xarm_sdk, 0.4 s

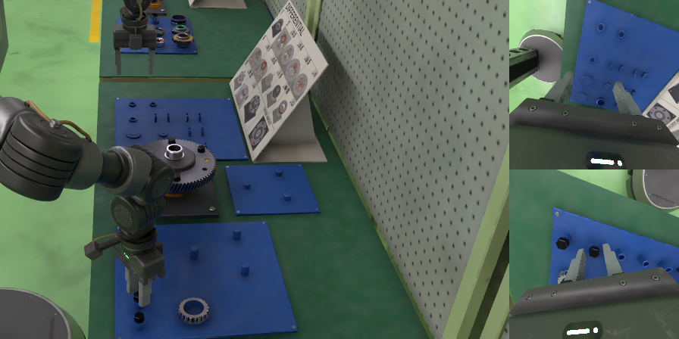R 419 -435 39, 0 0 -100, -50 87 0, 32. L 431 300 161, 0 0 -100, 100 4 0, 75. Base. Camera 396 -1419 987, 19 81 -55, 98 -17 9
right.set_servo_cartesian([419.0, -435.5, 39.2, -180.0, -0.1, -149.9])
right.set_gripper_position(251)
left.set_servo_cartesian([430.8, 300.1, 160.9, -179.9, 0.0, 92.5])
left.set_gripper_position(576)
base.move(0.0, 0.0, 0.0)

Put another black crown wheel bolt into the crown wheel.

right.set_servo_cartesian([419.1, -435.5, 40.0, -180.0, -0.1, -149.9])
right.set_gripper_position(3)
left.set_servo_cartesian([430.8, 300.1, 160.7, -179.9, 0.0, 92.5])
